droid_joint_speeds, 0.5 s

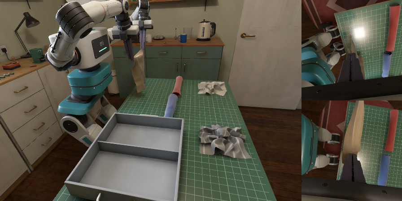R joints 126 33 -90 116 -54 78 -2, 319 -26 263, 2 28 -96, 100 -6 0, 2. L joints 118 64 -84 117 127 -98 -35, 333 212 263, -3 -28 -96, 99 -12 0, 2. Torso joints 295. Base. Camera 589 -904 508, -17 85 -50, 98 17 -5

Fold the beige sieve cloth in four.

[-0.12, 0.00, -0.13, 0.00, -0.16, -0.11, -0.07, 0.97, -0.10, -0.01, -0.14, -0.01, -0.16, 0.15, -0.11, 0.97, 0.001, 0.000, 0.000, 0.000]
